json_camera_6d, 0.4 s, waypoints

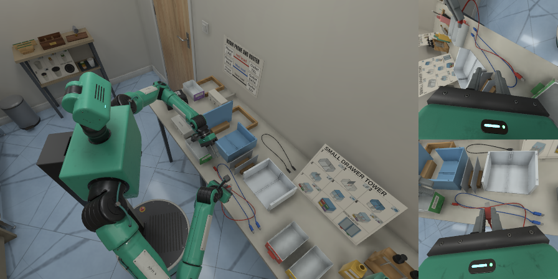R 91 239 1099, 48 3 88, 75 50 -43, 13. L 36 89 1247, 46 88 9, -56 21 80, 32. Base. Camera 1190, -2 -63 -77
{"right": {"position": [0.091, 0.239, 1.099], "rotation": [0.453, -0.865, -0.216, 0.753, 0.501, -0.427], "gripper": 0.013}, "left": {"position": [0.036, 0.089, 1.247], "rotation": [-0.687, 0.422, -0.592, -0.561, 0.211, 0.800], "gripper": 0.032}, "base": [0.000, 0.000, 0.000]}

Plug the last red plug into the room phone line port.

{"right": {"position": [0.091, 0.239, 1.099], "rotation": [0.453, -0.865, -0.216, 0.753, 0.501, -0.427], "gripper": 0.000}, "left": {"position": [0.009, 0.104, 1.269], "rotation": [-0.190, 0.432, -0.882, -0.917, 0.242, 0.316], "gripper": 0.032}, "base": [0.000, 0.000, 0.000]}
